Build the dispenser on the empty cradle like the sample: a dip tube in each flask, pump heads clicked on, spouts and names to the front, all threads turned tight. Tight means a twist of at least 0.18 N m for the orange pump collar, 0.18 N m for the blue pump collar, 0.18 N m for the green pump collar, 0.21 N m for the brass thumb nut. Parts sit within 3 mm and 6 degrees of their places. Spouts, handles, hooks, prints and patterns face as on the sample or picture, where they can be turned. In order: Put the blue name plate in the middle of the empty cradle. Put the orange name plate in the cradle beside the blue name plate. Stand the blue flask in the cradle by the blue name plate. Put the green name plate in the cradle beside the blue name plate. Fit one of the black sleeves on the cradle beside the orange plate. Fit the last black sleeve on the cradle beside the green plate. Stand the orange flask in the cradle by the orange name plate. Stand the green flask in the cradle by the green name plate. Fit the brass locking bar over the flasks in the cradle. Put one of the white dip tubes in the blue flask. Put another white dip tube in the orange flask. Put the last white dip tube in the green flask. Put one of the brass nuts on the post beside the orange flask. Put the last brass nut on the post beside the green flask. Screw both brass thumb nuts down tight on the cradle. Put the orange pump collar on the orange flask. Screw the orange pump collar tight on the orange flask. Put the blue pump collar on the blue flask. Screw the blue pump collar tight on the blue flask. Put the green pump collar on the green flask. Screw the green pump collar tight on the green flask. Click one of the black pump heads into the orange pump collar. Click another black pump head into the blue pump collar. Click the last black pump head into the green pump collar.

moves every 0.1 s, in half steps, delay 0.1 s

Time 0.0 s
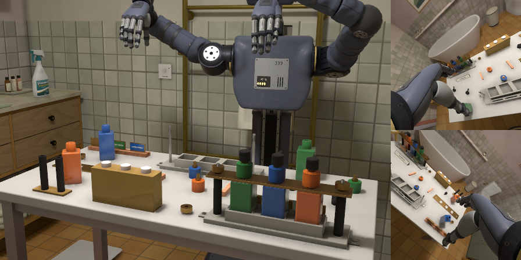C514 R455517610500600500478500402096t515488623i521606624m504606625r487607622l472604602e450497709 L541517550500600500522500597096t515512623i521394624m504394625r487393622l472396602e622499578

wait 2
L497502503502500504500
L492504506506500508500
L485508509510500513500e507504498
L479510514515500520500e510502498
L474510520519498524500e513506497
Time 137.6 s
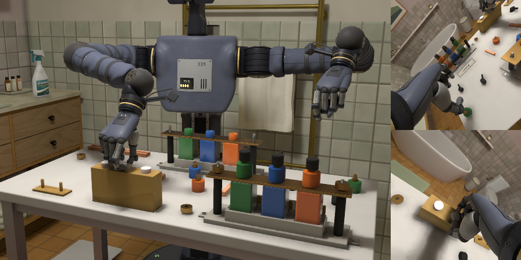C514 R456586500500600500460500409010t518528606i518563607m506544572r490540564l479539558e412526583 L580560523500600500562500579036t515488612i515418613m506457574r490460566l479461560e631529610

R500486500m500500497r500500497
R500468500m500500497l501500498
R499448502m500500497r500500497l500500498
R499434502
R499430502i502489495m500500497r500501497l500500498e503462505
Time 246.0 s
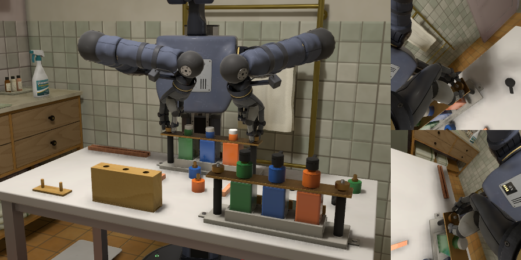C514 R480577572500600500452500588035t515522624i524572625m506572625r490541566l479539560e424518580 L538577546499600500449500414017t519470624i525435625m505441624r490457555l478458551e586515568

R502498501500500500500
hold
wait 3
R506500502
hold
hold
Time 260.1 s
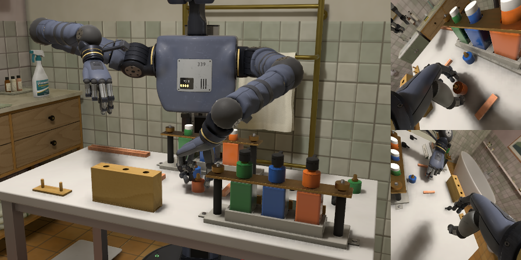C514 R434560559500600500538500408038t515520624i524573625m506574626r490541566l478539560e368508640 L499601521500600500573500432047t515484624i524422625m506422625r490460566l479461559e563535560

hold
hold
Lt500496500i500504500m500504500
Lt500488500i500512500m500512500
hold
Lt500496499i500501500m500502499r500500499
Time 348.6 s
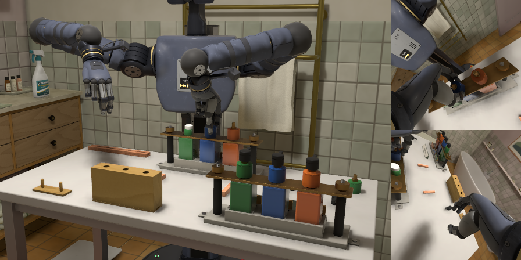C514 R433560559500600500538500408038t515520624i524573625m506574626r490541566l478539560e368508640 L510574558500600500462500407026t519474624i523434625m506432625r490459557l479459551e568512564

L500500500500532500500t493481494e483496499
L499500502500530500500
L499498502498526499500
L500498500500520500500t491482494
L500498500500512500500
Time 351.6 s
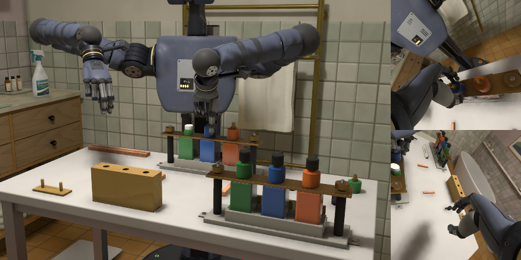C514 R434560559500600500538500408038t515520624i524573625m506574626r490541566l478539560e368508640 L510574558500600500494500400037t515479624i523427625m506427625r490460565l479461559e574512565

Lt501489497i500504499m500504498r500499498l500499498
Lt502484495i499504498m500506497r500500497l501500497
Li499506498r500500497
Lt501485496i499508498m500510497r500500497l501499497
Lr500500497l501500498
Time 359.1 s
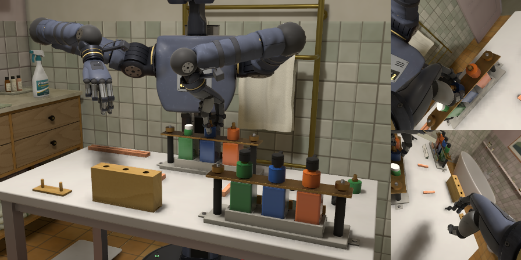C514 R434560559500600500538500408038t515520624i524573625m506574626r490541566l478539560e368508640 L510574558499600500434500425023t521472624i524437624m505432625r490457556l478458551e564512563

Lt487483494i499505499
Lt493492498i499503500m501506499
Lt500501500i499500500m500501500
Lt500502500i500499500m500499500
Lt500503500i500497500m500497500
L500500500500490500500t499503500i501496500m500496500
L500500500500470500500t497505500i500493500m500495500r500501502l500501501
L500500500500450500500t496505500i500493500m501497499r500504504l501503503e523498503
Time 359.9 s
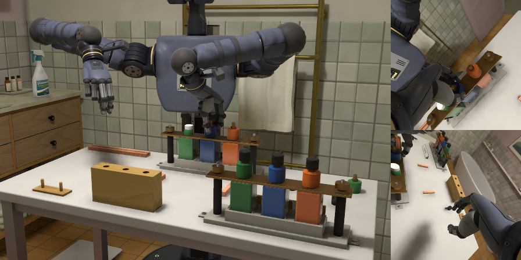C514 R434560559500600500538500407038t515520624i524573625m506574626r490541566l478539560e368508640 L510574558499600500439500421030t521476624i524433625m505428626r490457556l478458551e564512563

L501500498500432500500t495504501m501498500r500501505l500501504
L501500498500430500500m501499500r500501503l501502504
L502500501500440500500i500499500r500500506l501501506e538500508
L502498501500462500500t499500500m501500500l501501504
L500498500500484500500i500499501r500501505l500500503
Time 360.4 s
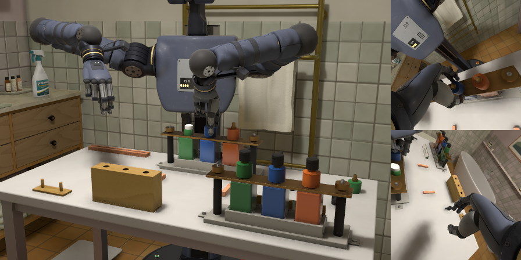C514 R434560559500600500538500407038t515520624i524573625m506574626r490541566l478539560e368508640 L510574558500600500490500400040t516481625i524427625m506425625r490459563l479461557e572512565

Lr500500502
Ll500500501
hold
Lt499491500i500506500m500509500
Lt499490500m500511500
Lt500495500i500507500m500502500
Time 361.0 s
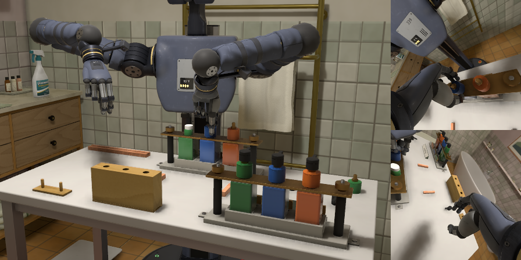C514 R434560559500600500538500408038t515520624i524573625m506574626r490541566l478539560e368508640 L510574558500600500494500400033t515477625i524428626m506429626r490460566l478461560e574512565

Lm500501499
Lt501492498i499504499m500506498r500500499l501500499
Lt501484496i499507498m499510497r500500497l501500497
hold
Li499507498m500510497r500500497
Lm500510497r500500497l501499497
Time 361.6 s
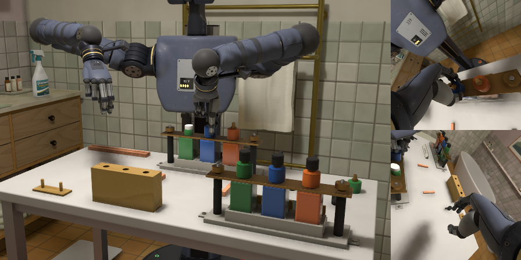C514 R434560559500600500538500408038t515520624i524573625m506574626r490541566l478539560e368508640 L510574558500600500493500400027t515473624i524433625m506430626r490460564l479461557e574512565

Lt500485496
Lr500500497
Lr500500497l500500498
L500500500500504500500
L500500500500512500500
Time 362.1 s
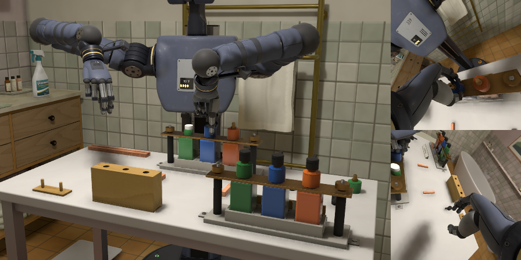C514 R434560559500600500538500408038t515520624i524573625m506574626r490541566l478539560e368508640 L510574558500600500493500400026t516473624i524434625m506430626r490460559l479460554e574512565

L500500500500522500500r500499498l500499498
L500500500500532500500t499484496m500510497e481496498
L500500500500536500500t499482495i499508498m500511496
L500500500500538500500t497480494i499509498m500512496r499499499l500499499
L500500500500538500500t495479493
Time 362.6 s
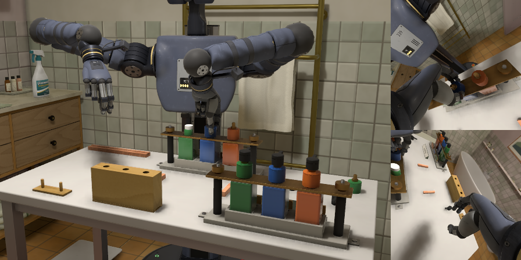C514 R434560559500600500538500408038t515520624i524573625m506574626r490541566l478539560e368508640 L510574558500600500469500405026t520473624i524433625m505431625r490459557l479459551e570512564

L501500498500536500500t492480493i499510497r499499499e480494499
L503500500500534500500r500498499
L500500500500530500500
L499500502500528500500t491482493i499505498m501513495
L497498503498524499500
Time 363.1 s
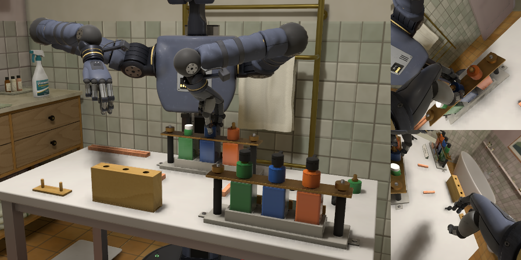C514 R434560559500600500538500408038t515520624i524573625m506574626r490541566l478539560e368508640 L510574558499600500441500419022t521471624i524437624m505431626r490457556l478458551e565512564

L497498503498516499500t489482494
L499498502500508500500
Lt488482494i500505499
hold
hold
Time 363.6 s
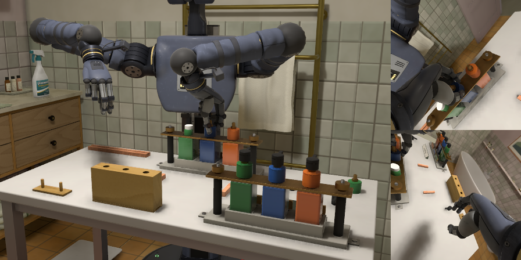C514 R434560559500600500538500408038t515520624i524573625m506574626r490541566l478539560e368508640 L510574558500600500434500425022t521471624i524437624m505431626r490457556l478458551e564512563

Lt493491498i499502500m501507498
Lt501500500i500499500m499500500
Lt502502500i500497500m499499500
L495500506500496500500t501503500i500495500m499497500
L496500505500480500500t499504500i500495500m499496500e506496502
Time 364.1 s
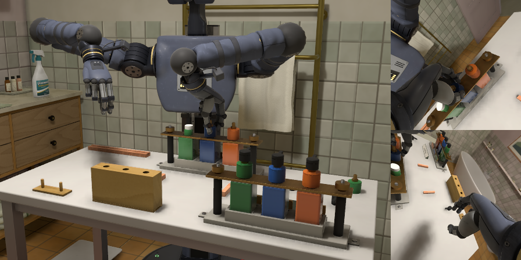C514 R434560559500600500538500408038t515520624i524573625m506574626r490541566l478539560e368508640 L510574558500600500434500425025t522473624i524436624m505430626r490457556l478458551e564512563

L497500503500462500500t497506500i500493501m500495500r500501502l500501501
L497500503500440500500t495507500i500493501m501497500r500504503l500502505
L497500503500426500500t495505500i500494500r500501505l500501504e542502506
L499500502502434501500i500497500r500501503l501502504
L500500503502450501500t498500500r500499505l501501504
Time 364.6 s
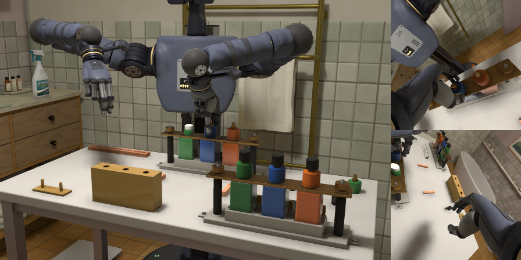C514 R434560559500600500538500407038t515520624i524573625m506574626r490541566l478539560e368508640 L509574559500600500477500403040t517481624i524426625m506425626r490459560l478460555e569512564

L497500503499472502500r500501505l501501504e519496505
Ll500499503
Lr500500502l500500502
Lr500500501
Lt500496500i500503500m501505499r500500501
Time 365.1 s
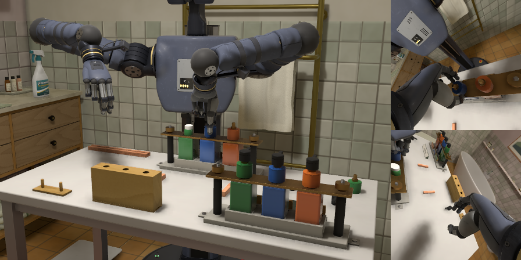C514 R434560559500600500538500408038t515520624i524573625m506574626r490541566l478539560e368508640 L509574559499600499494499400040t515481624i524426625m506425626r490460565l478461559e574512565

Lt500490500i500510500m501506499
hold
Lt500502500i500504500m500505500
Li500499500m500504500
Lm500505501
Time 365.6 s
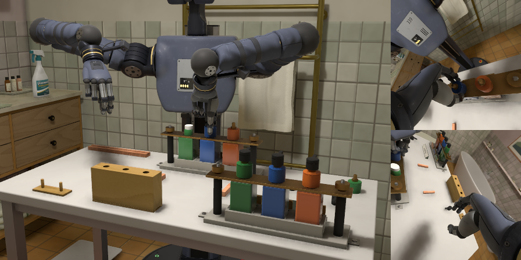C514 R434560559500600500538500408038t515520624i524573625m506574626r490541566l478539560e368508640 L509574559499600500494499400031t515478625i524432626m507432625r490460566l478461560e574512565

Lt500492499i499503499m500501499
Lt501483497i499508499m499505498r500500498l501499498
Lt501483496i499508498r500500497
Lt501487497l501499497
Lt501485497i499508498m500507498r500500497l501500497
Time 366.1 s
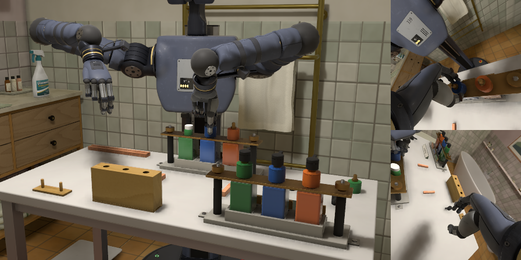C514 R434560559500600500538500408038t515520624i524573625m506574626r490541566l478539560e368508640 L509574559499600500494500400028t515476624i524433625m506433625r490460564l479460558e574512565

Lt501483496i499510498m500508497r500500497
L500500500500502500500l500500498
L500500500500510500500t501482495r500500497l500500498
L500500500500518500500l500500498
L500500500500526500500
L502500501500534500500t501479495i498511497m500508497r500499498l500499498
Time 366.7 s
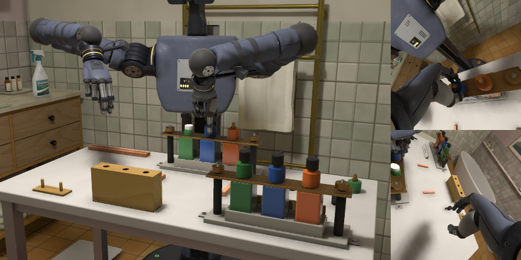C514 R434560559500600500538500408038t515520624i524573625m506574626r490541566l478539560e368508640 L509574559499600500487500401027t516476624i524433626m506434625r490460559l479460554e572512565

L502500501500536500500t500477493i498513496m500509496e474494497
L503500500498536499500t498474492i498515495m500509496l500499498
L503500500498536499500t496474492m500508497r499499498
L501500498500536500500t494475492l500499499
L503500500500532500500t492475492r499499499
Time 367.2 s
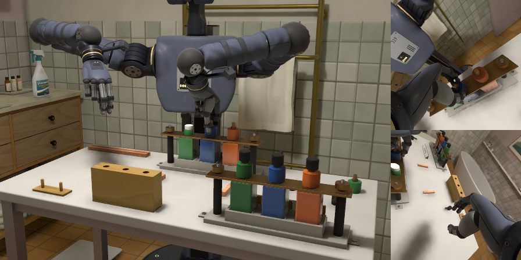C514 R433560559500600500538500407038t515520624i524573625m506574626r490541566l478539560e368508640 L509574559499600500456499410026t522475624i523433625m505436624r490459557l479459552e566512564

L503500500500530500500
L503500500500528500500t488476492r500498499e484492500
L503500500498522499500
L504500498498514499500t485476492m501506498
Lt484476492
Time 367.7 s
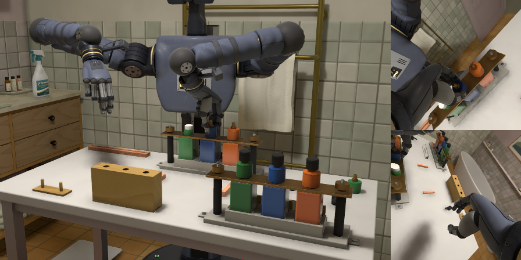C514 R433560559500600500538500408038t515520624i524573625m506574626r490541566l478539560e368508640 L509574559499600500436500423025t525474624i523432625m505437624r490457556l478458551e563511564

Lt483475491
hold
Lt492482495i500512497m501504498
Lt496494499i500504499m501502499
Lt501501500i500499500m500499500
Lt500502500i499498500m500498500
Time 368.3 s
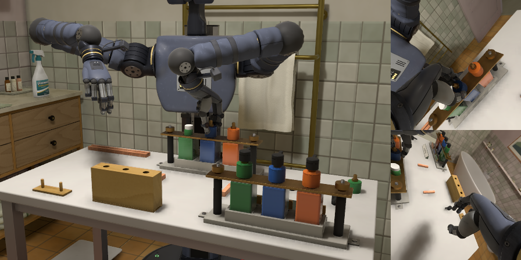C514 R433560559500600500538500408038t515520624i524573625m506574626r490541566l478539560e368508640 L509574559499600500434500425026t525475624i523432626m504437624r490457556l478458551e563511564

Lt499503500i499497500m500496500
L501500498t499504500i500496500m500496500
Lt495509500i501492500m501487500r500502504l500501504
Lt493507500l500501503
Lt493504500m502491501r500502507l501502506
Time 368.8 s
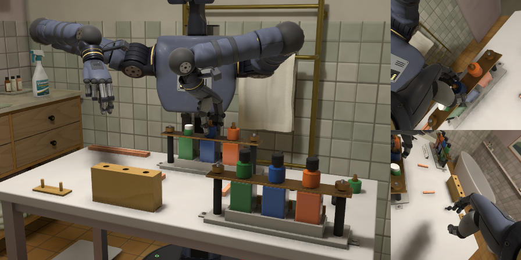C514 R434560559500600500538500408038t515520624i524573625m506574626r490541566l478539560e368508640 L509574559500600500434500425041t522482624i523425626m505427625r490458558l478459553e563511564

Lt495501500m501498501l500501503
Lt497500500l500500503
Lr500500502l500500502
L500496500r500500502
L500482500r500500502
L503466500l501500501
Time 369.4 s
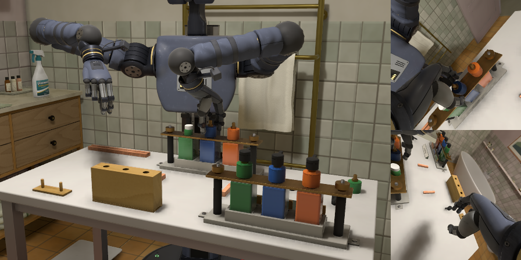C514 R434560559500600500538500408038t515520624i524573625m506574626r490541566l478539560e368508640 L509574559500600500434500425047t516485624i524422626m506422625r490459564l478460558e563511564

L510454498500494500500r500501501
L519448492500486500500e521472512
L544452481500470500500
L567464472500454500500
L586480464502442501500e586500521
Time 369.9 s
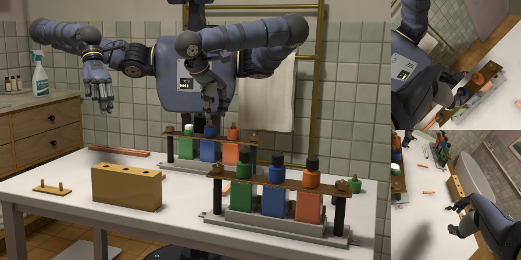C514 R433560559500600500538500408038t515520624i524573625m506574626r490541566l478539560e368508640 L514562557500600500443499418047t516485624i524422626m506422625r490460566l479460559e568506566

L597494460502434501500e592506526
L598506459500432500500e593516529
L598514459501432498500e586522531
L597520460501432498500e579520536
L595524459500432500500e572522535
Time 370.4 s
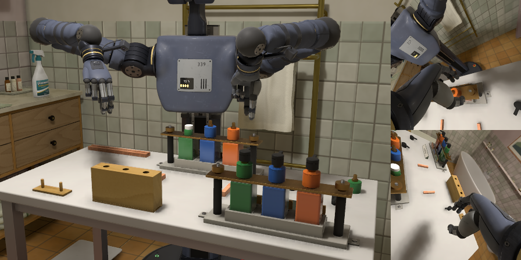C514 R434559559500600500538500408038t515520624i524573625m506574626r490541566l478539560e368508640 L539561546499600500500500400047t516485624i524422626m506422625r490460566l479460559e592508573

L595526459500434500500e563526533
L597530460500434500500e557526534
L594532461498434499500e552524535
L593534459498436499500e543524530
L591538461500436500500e538528529
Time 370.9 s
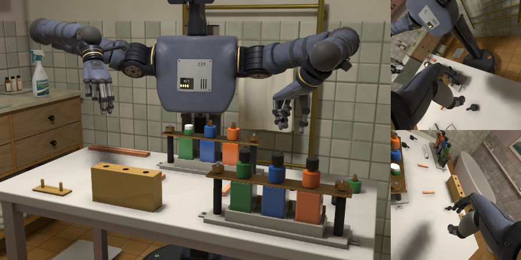C514 R434560559500600500538500408038t515520624i524573625m506574626r490541566l478539560e368508640 L565569535499600500560501420047t516485624i524422626m506422625r490460566l479460559e610515583

L590540462500436500500e536530529
L590544462498438499500e531534522
L587548463498440499500e525534520
L580552465500444500500
L571552470500452500500
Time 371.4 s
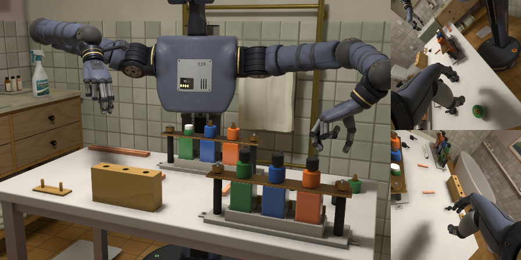C514 R434560559500600500538500408038t515520624i524573625m506574626r490541566l478539560e368508640 L590580524499600500595501468047t516485624i524422626m506422625r490460566l479460559e618524589

L548546479498466499500
L523534488498482499500
L508516496
L500504500
hold
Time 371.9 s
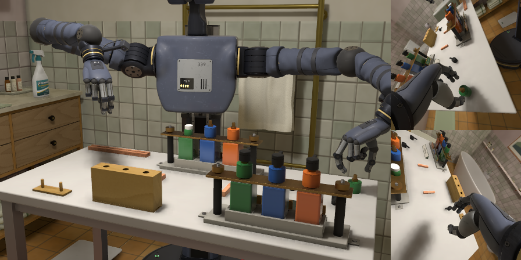C514 R434560559500600500538500408038t515520624i524573625m506574626r490541566l478539560e368508640 L602591519499600500600501495047t516485624i524422626m506422625r490460566l479460559e620529590

hold
L501512498
L501526496
L501538496
L500542497500500497500
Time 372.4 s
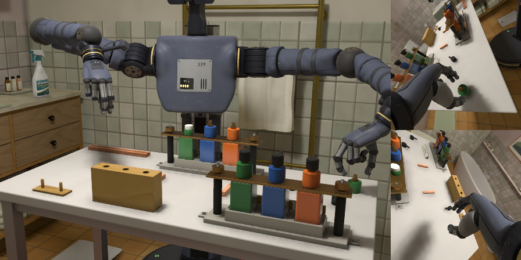C514 R434560559500600500538500408038t515520624i524573625m506574626r490541566l478539560e368508640 L602594519499600500600501494047t516485624i524422626m506422625r490460566l479460559e619530590

L500534500
L499522502500500500500
L500510500
L500504500
hold
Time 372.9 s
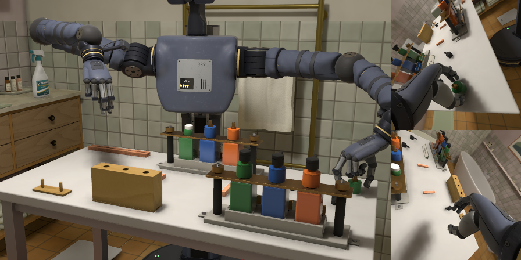C514 R434560559500600500538500408038t515520624i524573625m506574626r490541566l478539560e368508640 L602601519500600500600500494047t516485624i524422626m506422625r490460566l479460559e618534588

hold
Lt499496500i500505500m500504500
Lt499488500i500512500m500512500
Lt500496500i500502500m500502500
Lt500498500i500503500m500502500
Lt500496500i500504500m500504500
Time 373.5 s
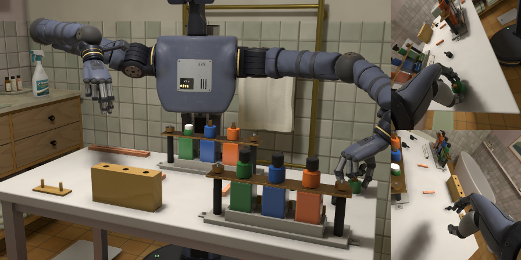C514 R434560559500600500538500408038t515520624i524573625m506574626r490541566l478539560e368508640 L602602519500600500600500494032t515477624i524430626m506430626r490460566l479460559e618534588

Lt500496500m500506500
Lt500495500
Lt501496499i500503499m500501499
Lt501490497i499505498m500503498r500499498l500500499
Lt501485496i499507497m500505497r500500497l500500497
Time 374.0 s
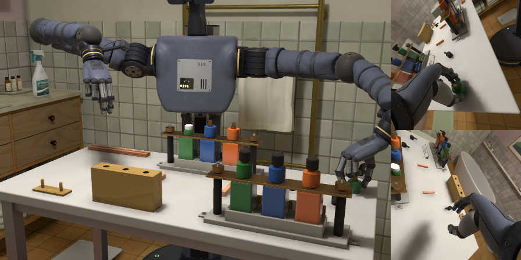C514 R434560559500600500538500408038t515520624i524573625m506574626r490541566l478539560e368508640 L602602519500600500600500494030t515477625i524432626m506432626r490460566l479460559e618534588

L500496500i499508498m500506498
L499482502r500500497
L496462502500498500500r500500497l501499498
L484436507500490500500t502486497l501499498
L467416515500480500500r500500497l501499498e531464544
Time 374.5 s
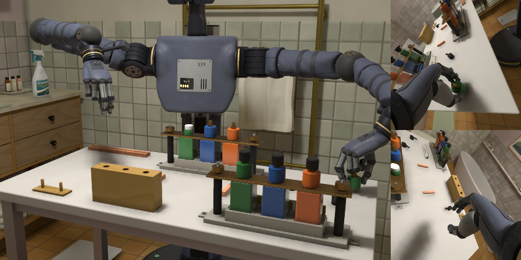C514 R434560559500600500538500408038t515520624i524573625m506574626r490541566l478539560e368508640 L601598519500600500600500495028t514475624i524432625m506433625r490460562l479460556e619532589

L450414524500468500500l500500498e539464560
L434422531500458500500e539474566
L420432535500452500500r500499498l500500498
L413438537499448502500
L409446539500444503500
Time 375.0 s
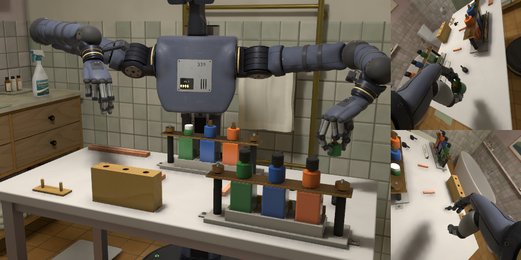C514 R434560559500600500538500408038t515520624i524573625m506574626r490541566l478539560e368508640 L587577525501600500596499527027t515475624i524432625m506433625r490460558l479460553e629525605

L406454542502442501500r500499499l500499499
L405462541502442501500
L405466541502442501500
L405470541502442501500i498509498r499499499e488466483
L405472541502442501500e475446467
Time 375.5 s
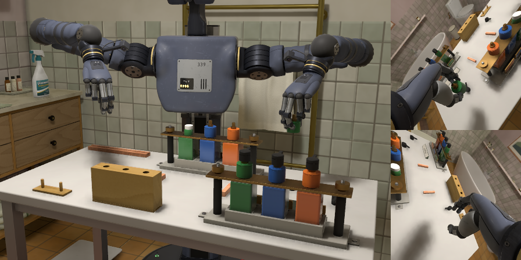C514 R434560559500600500538500408038t515520624i524573625m506574626r490541566l478539560e368508640 L561564536501600500569500572027t515475624i524432625m506433625r490458557l478458551e632523612

L405476541502440501500
L405480541499440502500
L402482541499438502500
L399484544502436501500e385396419
L398488543502436501500e357396422
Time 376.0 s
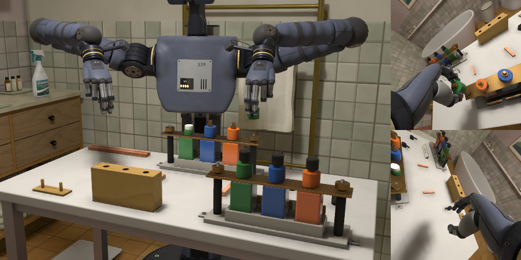C514 R434560559500600500538500408038t515520624i524573625m506574626r490541566l478539560e368508640 L535558548501600499521501598028t515475624i523432626m506433625r490458556l478458551e618505597

L395494543502436501500e338410433
L395500543502436501500e325430445
L398506543500436500500e321450463
L406516542499442502500e334472476
L416528537499450502500e356494483
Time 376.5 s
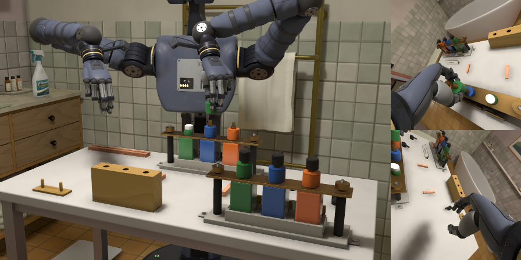C514 R434560559500600500538500408038t515520624i524573625m506574626r490541566l478539560e368508640 L508557559501600500462500593028t515475624i523432626m506433625r490458556l478458551e574483581

L440534526502464501500
L470534514502480501500
L491522505
hold
L501500498500500500500
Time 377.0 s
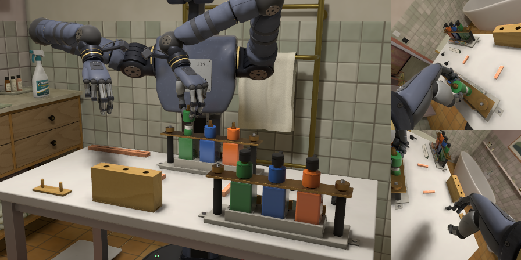C514 R434560559500600500538500408038t515520624i524573625m506574626r490541566l478539560e368508640 L494565566500600500438500578028t515475624i523432626m506433625r490458556l478458551e550484577

L500500500
Lt503486497r500499499
L500504500t503479494i499512497m500509497r500499500
L502508501500498500500t503478494
L503510503498498499500t502477493i498514496m500510497
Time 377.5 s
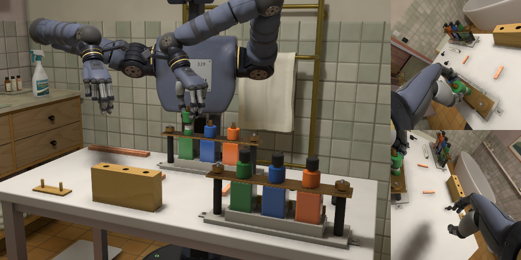C514 R434560559500600500538500408038t515520624i524573625m506574626r490541566l478539560e368508640 L494565565500600500438500578027t515475624i524432626m506433625r490457556l478458551e550484577

L500510503
L502508501498520499500
L503506500500546500500r500500499
L503506503500560500500
L503506505500562500500e550500499
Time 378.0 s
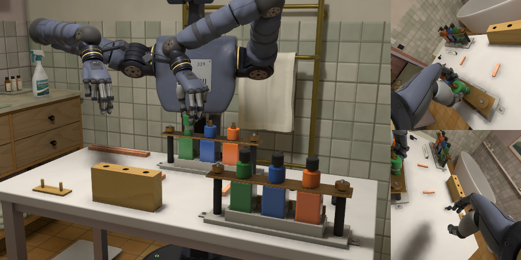C514 R433560559500600500538500408038t515520624i524573625m506574626r490541566l478539560e368508640 L494568566501600499450501587027t515474624i524432626m506433625r490457556l478458551e552485576

L500506503500562500500
L496504499500562500500
L500506497500564500500
L504506495500564500500e572520500
L506506499502562501500
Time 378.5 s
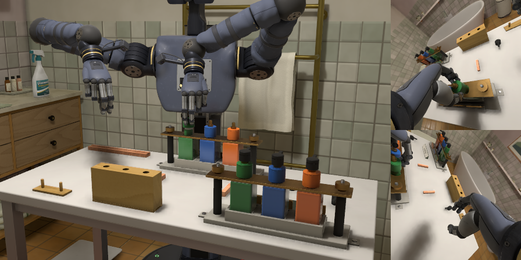C514 R433560559500600500538500408038t515520624i524573625m506574626r490541566l478539560e368508640 L494569566501600499508501600027t515474624i524432626m506433625r490457556l478458551e568488575

L504506501502562501500
L503506503499564502500e569528507
L500506503499564502500
L500506503500562500500
L500508500500562500500
